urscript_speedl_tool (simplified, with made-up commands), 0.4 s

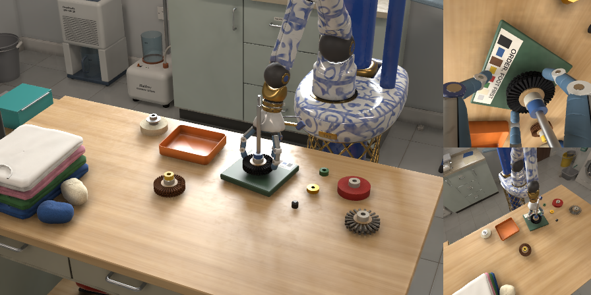R 106 1053 1686, -14 97 -17, -59 -22 -78, 97, tips 0 -56 147, 52 25 146, -51 24 146. Base. Camera 1105, -1 52 86, 100 2 0

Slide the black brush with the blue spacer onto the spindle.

speedl(in_tool([0.000, 0.000, 0.003, 0.00, 0.00, 0.00]), a=5)
rq_move(60)
set_thumb([0.000, -0.004, 0.000])
set_index([0.007, 0.012, 0.000])
set_middle([-0.006, 0.010, 0.000])
set_base([0.000, 0.000, 0.000])
